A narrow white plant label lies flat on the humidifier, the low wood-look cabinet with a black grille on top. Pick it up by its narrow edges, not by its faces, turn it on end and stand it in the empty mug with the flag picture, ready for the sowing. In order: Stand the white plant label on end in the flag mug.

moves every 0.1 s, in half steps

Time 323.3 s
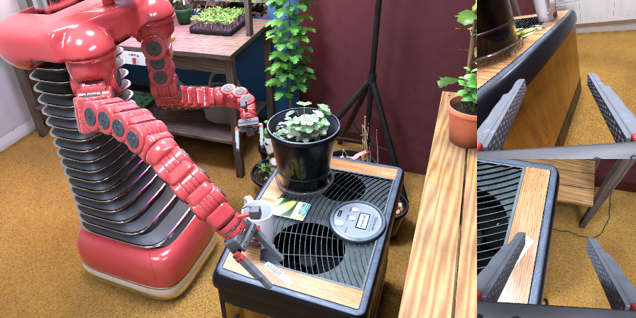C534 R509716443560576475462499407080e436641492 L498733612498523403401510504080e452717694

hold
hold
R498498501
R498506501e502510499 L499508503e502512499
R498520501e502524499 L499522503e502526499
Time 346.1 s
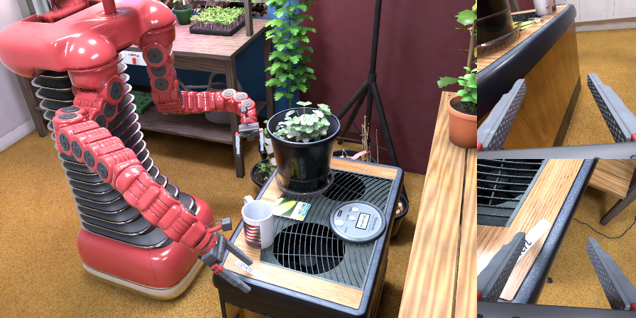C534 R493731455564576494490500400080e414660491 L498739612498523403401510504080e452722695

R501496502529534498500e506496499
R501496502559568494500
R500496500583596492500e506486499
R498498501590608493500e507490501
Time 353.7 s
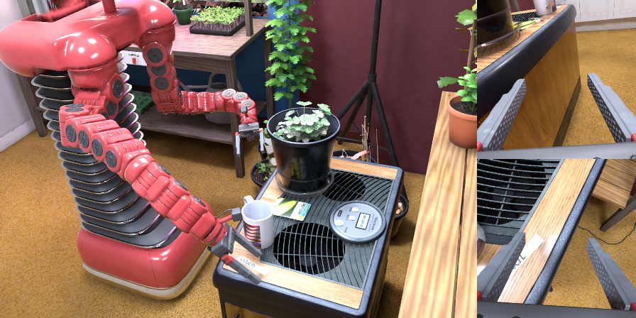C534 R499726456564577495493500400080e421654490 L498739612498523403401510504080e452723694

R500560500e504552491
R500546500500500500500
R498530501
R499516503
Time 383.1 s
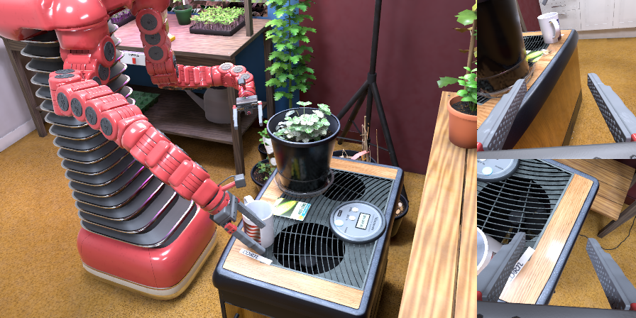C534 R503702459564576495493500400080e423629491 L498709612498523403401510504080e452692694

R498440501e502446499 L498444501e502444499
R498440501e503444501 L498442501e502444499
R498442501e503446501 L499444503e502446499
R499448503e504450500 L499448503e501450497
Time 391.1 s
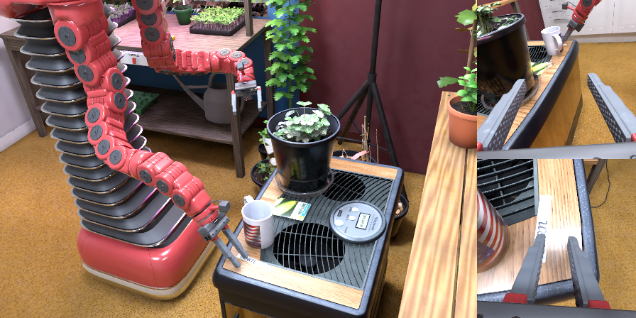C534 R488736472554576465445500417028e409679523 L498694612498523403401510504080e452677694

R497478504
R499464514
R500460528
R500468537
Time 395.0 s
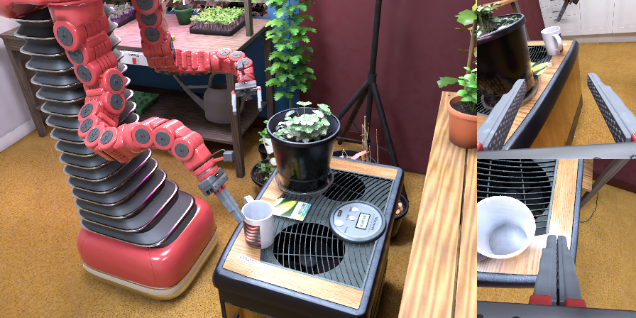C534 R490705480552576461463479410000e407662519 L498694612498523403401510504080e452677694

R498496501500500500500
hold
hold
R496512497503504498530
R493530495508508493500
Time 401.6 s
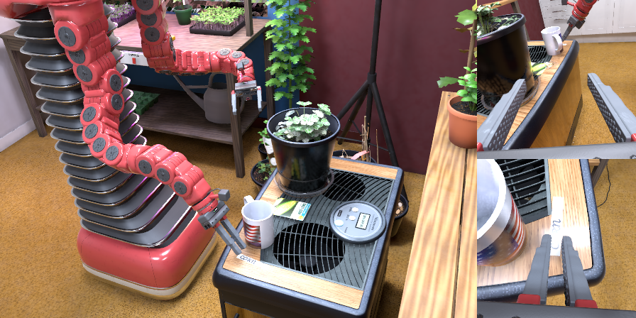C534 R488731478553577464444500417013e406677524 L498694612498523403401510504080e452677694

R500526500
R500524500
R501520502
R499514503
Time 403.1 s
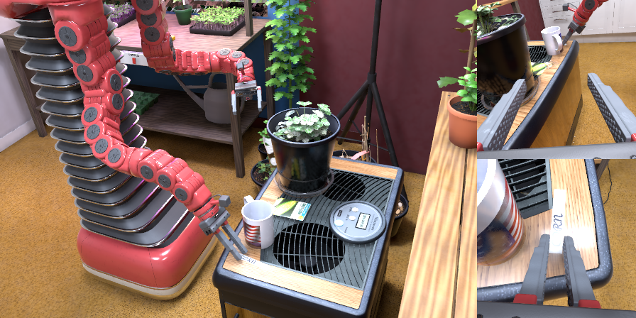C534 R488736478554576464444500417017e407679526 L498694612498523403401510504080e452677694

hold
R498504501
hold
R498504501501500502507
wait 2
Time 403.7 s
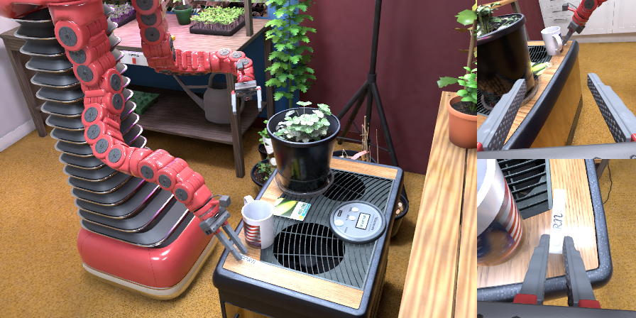C534 R488736478554576464445500417017e407679525 L498694612498523403401510504080e452677694

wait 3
R498500501
R498498501
R498492501
R497488499
R498480501
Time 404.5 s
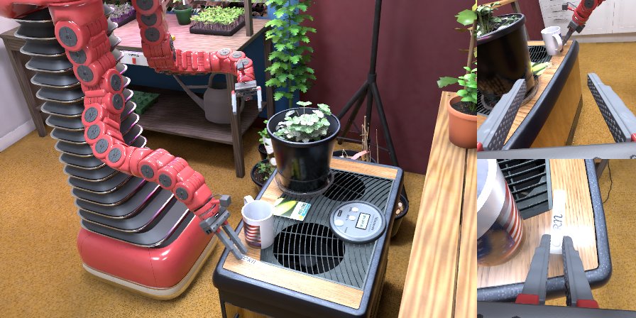C534 R488735478553577464444500417014e407678525 L498694612498523403401510504080e452677694

R498478501500500500497
hold
R499490498499500498497
hold
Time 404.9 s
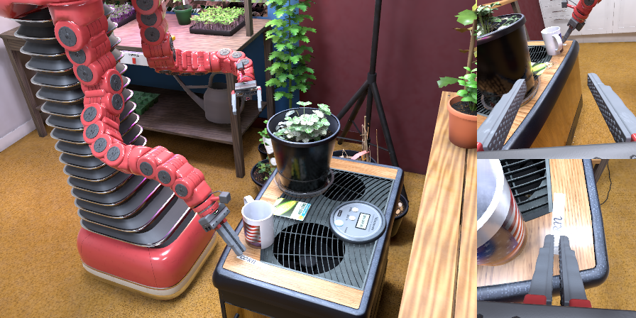C534 R488733478553577464444500417006e407677525 L498694612498523403401510504080e452677694

R499496498500500500497
hold
hold
R498498501
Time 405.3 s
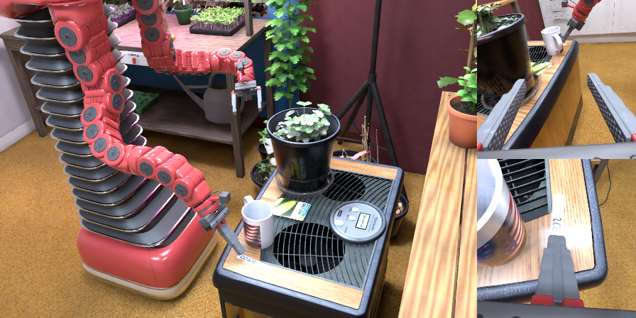C534 R488733478553577464445500417000e407677524 L498694612498523403401510504080e452677694

R500498500502500503526
R500498500509500511500
R502500499514500522500
R499506498519500530500
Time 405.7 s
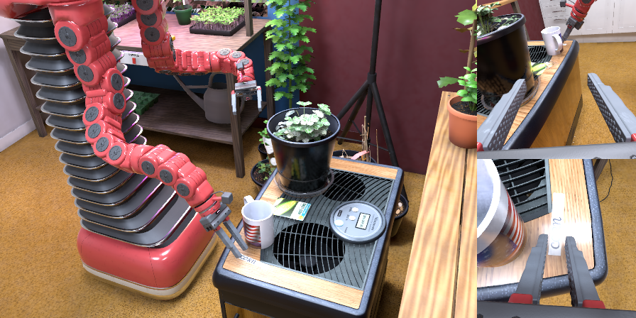C534 R488733478549581467444500417026e410675523 L498694612498523403401510504080e452677694

R501508502518500529500
R500512504513500520500
R499516503
R499512503503500505500
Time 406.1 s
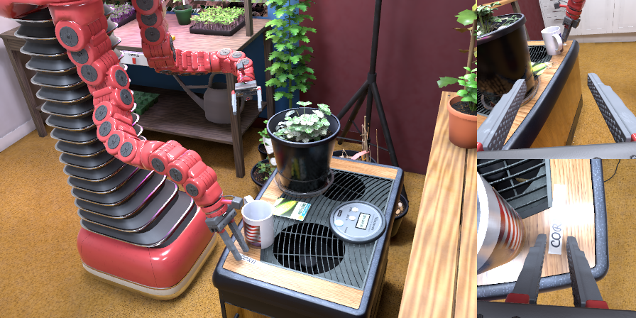C534 R488735478539589474445500417026e419672521 L498694612498523403401510504080e452677694

R498510501
R498506501
hold
R498502501
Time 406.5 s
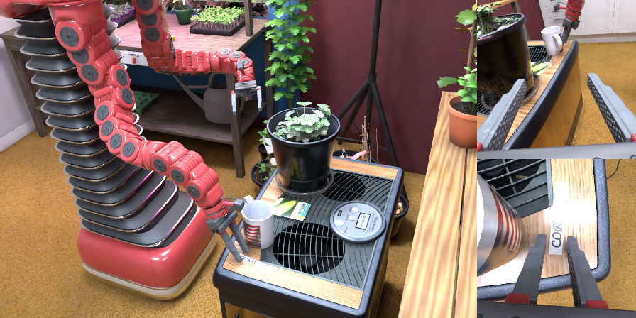C534 R489736478538589475445500417026e420672521 L498694612498523403401510504080e452677694

hold
hold
R498502501500500500490
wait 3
R497502499
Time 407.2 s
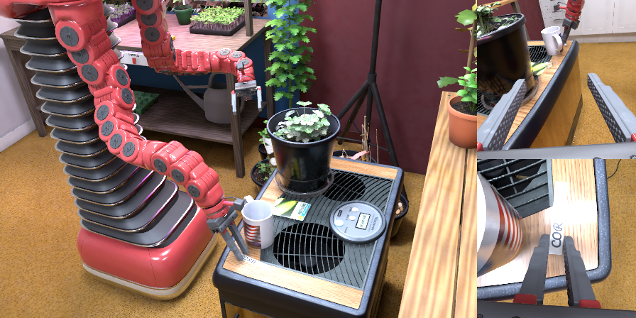C534 R489736478538589475445500417017e420672522 L498694612498523403401510504080e452677694

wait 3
R497500499
R497496499
R497492499
R498488501
R498480501
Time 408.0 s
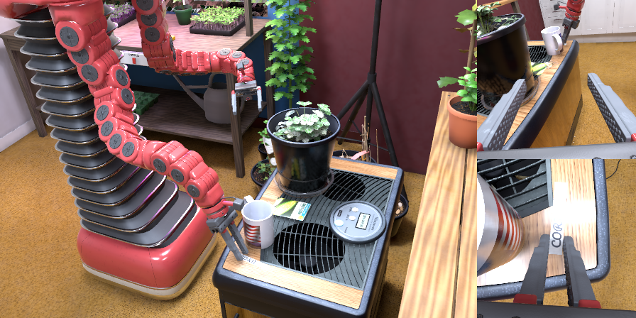C534 R488736478538589475445500417016e420672521 L498694612498523403401510504080e452677694

R498476501
hold
hold
R500494500
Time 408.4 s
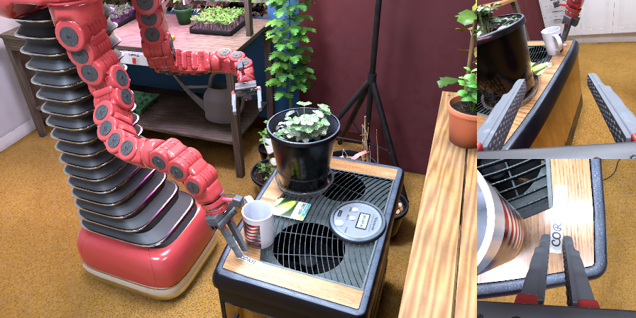C534 R488733478538589475444500417016e419670521 L498694612498523403401510504080e452677694

hold
R501496497499500498508
R505490493496500493500
R513484481490500487500
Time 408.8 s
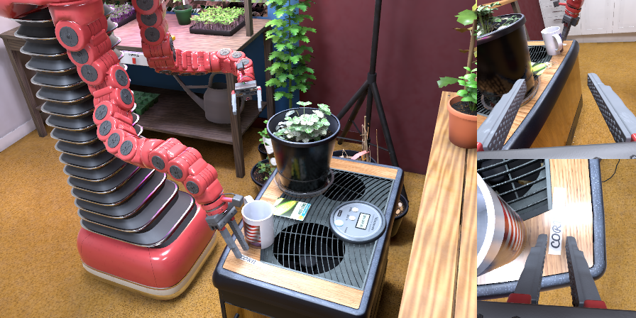C534 R489732477539588474444500417024e419670521 L498694612498523403401510504080e452677694

R524482466487500480500
R535488453485500477500
R541500447484500475500
R536514454486500478500
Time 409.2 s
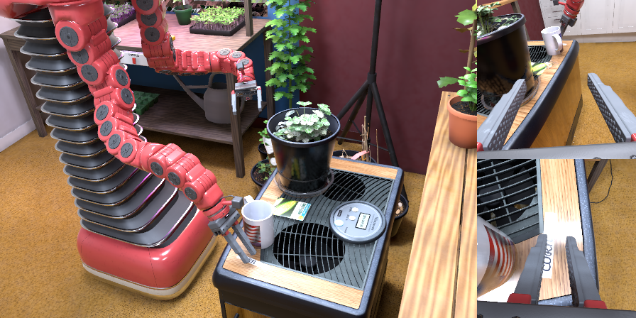C534 R495731470550580467445500417024e419672521 L498694612498523403401510504080e452677694

R524524468489500485500
R512526484
R503520494
R500510500
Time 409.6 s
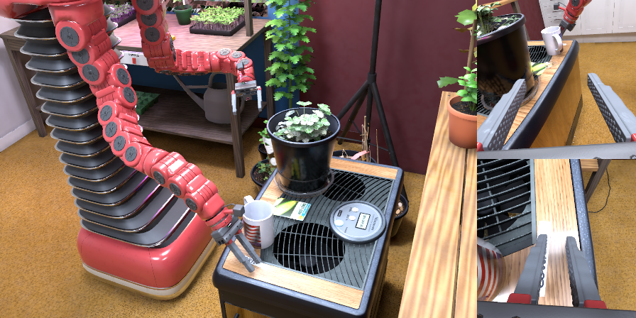C534 R497735467553577465445500417024e421675522 L498694612498523403401510504080e452677694

R491506505
R481502511
R470502519
R459502525
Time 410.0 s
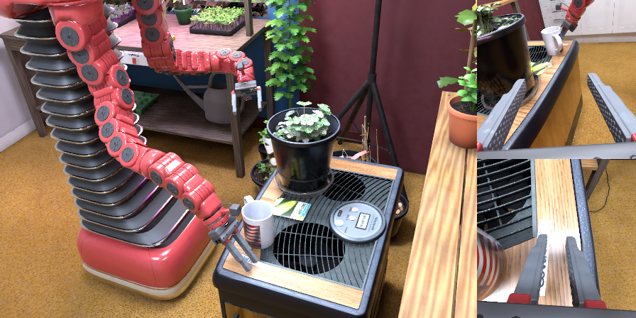C534 R494736469554576464445500417024e418676522 L498694612498523403401510504080e452677694

R455502530
R452502529
R453502531
R457502526
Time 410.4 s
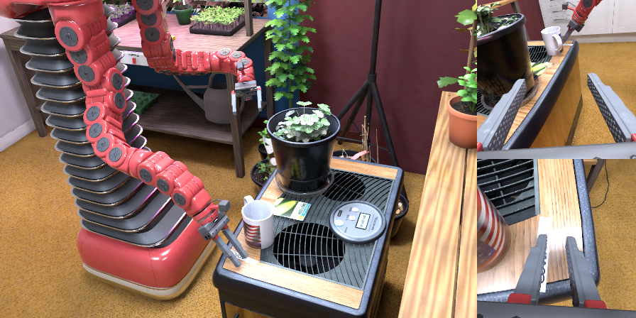C534 R488736473554576464444500417024e408677523 L498694612498523403401510504080e452677694

R467502523
R475502516
hold
hold
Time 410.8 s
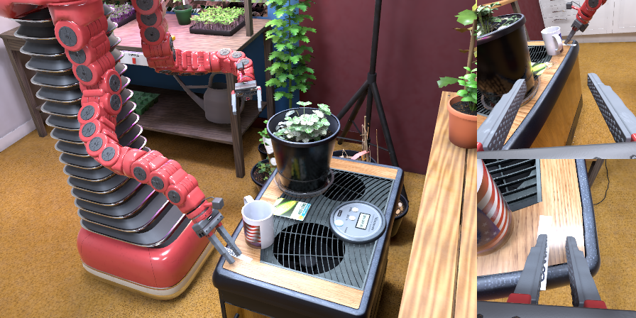C534 R483736476554576464445500417024e403677524 L498694612498523403401510504080e452677694

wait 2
R493500504
R488500507e490508506
R484500509e486508508
R484500509e488508507
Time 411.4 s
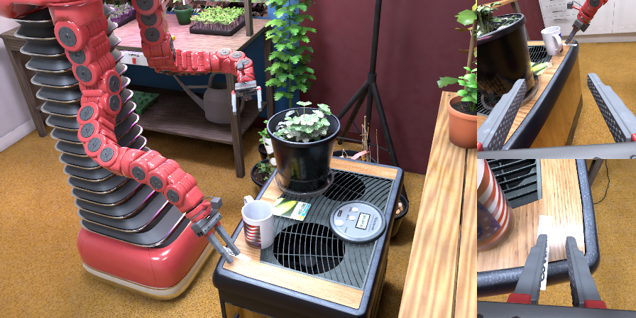C534 R482736477554576464445500417024e401678524 L498694612498523403401510504080e452677694

R490498506e490500503
R493492504500500500504e493496499
R491480505
R487468510
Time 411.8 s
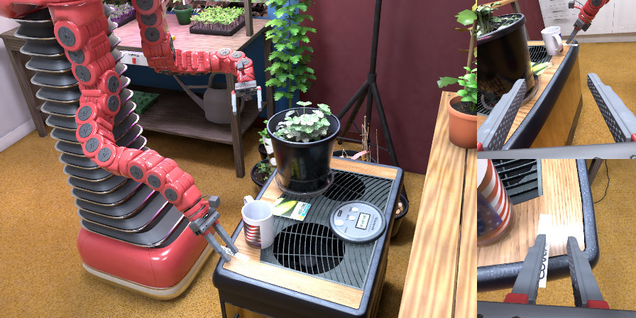C534 R481735478554576464445500417028e400678525 L498694612498523403401510504080e452677694

R478464526
R472468543
R465478552
R468484553
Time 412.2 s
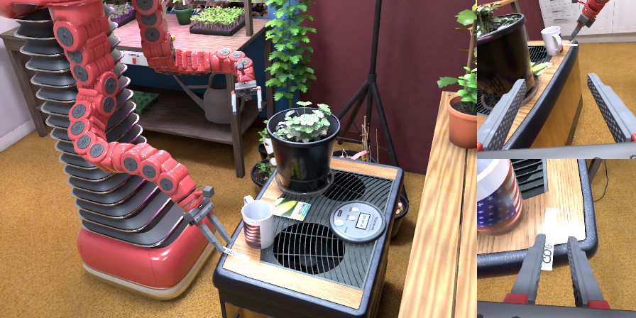C534 R477730483553576464445499417028e393675526 L498694612498523403401510504080e452677694

R475494537
hold
hold
hold
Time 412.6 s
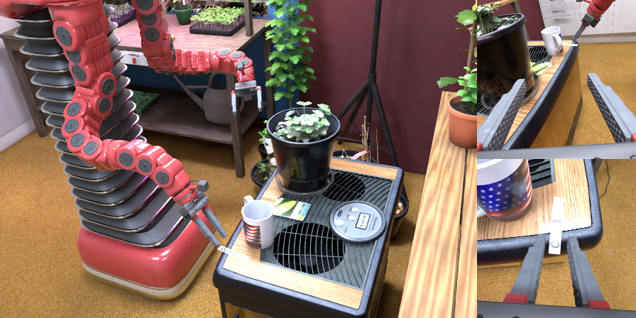C534 R474729488554576464445500417028e389675527 L498694612498523403401510504080e452677694

hold
hold
hold
R499498498
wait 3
R498512501
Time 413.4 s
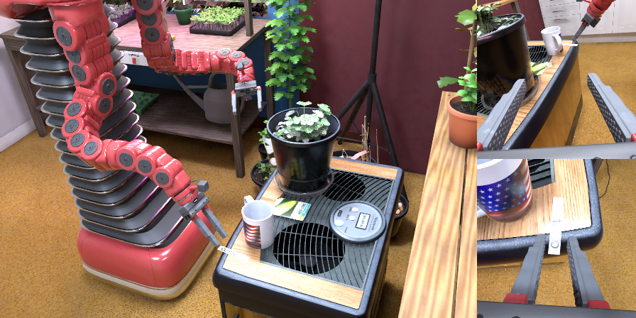C534 R474729488554576464445500417028e390674527 L498694612498523403401510504080e452677694

R501528502500502500500
R501536502
R501534502
R498524501
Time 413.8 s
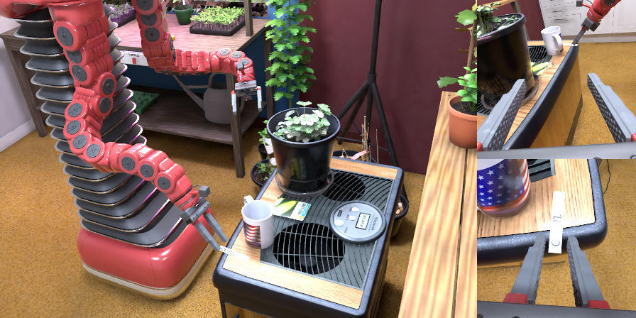C534 R474734487553577464444500417028e390677528 L498694612498523403401510504080e452677694

R499514503
hold
R498502501
hold
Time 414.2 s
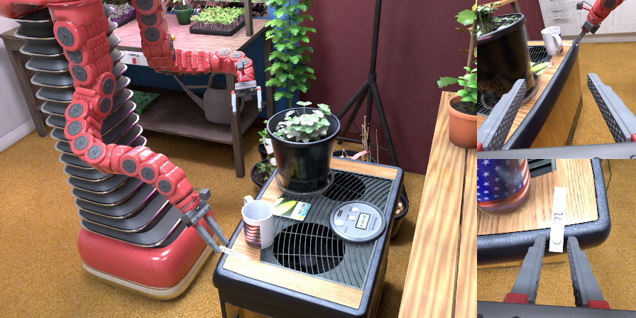C534 R474736488553576464444500417028e391678529 L498694612498523403401510504080e452677694

hold
hold
R498498501500500500487
hold
hold
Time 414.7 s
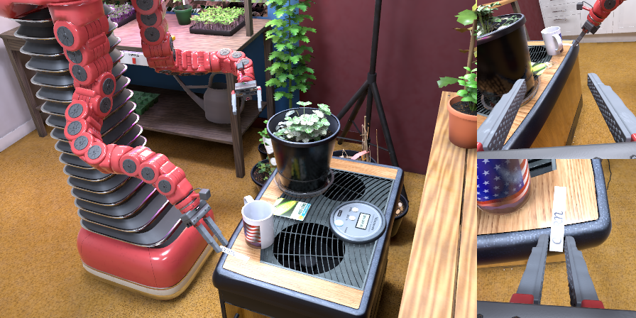C534 R474737488553576464444500417021e391678529 L498694612498523403401510504080e452677694

hold
R500498500500500500496
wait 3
R498492501
R497484499
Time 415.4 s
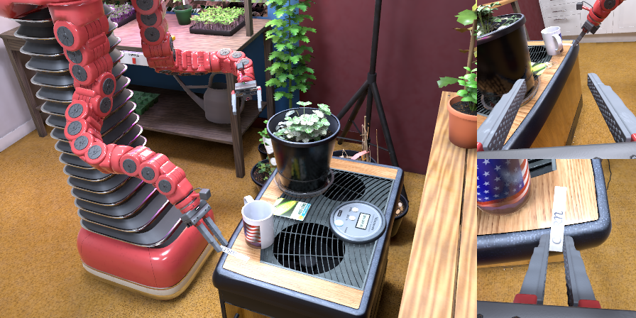C534 R474736488553577464444500417017e391678529 L498694612498523403401510504080e452677694

R497472499
R498464501
R501468502
hold
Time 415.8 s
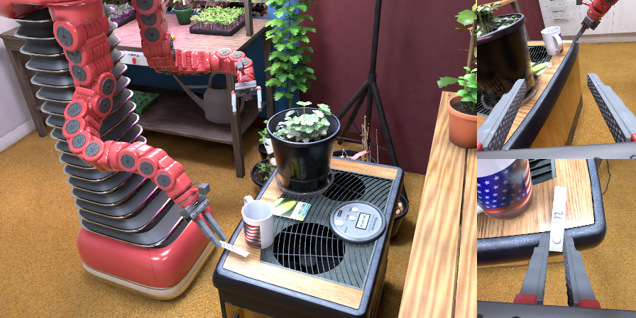C534 R474732488553577464444500417017e390676528 L498694612498523403401510504080e452677694

hold
hold
hold
R497484499500500500505
R500468500
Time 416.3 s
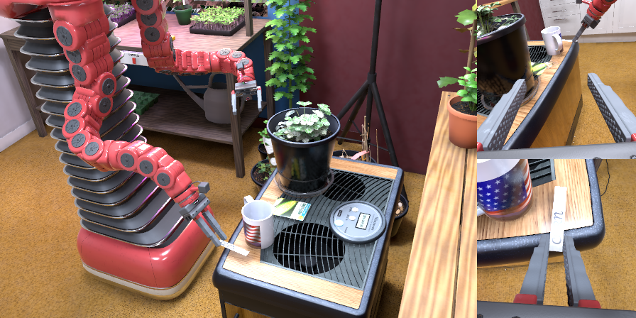C534 R474730488553577464444500417017e390675528 L498694612498523403401510504080e452677694

R500440500498498501500e500476491
R504420503495494503500e504474491
R511392503488486507500e514466488
R514380501482480513500e522452478
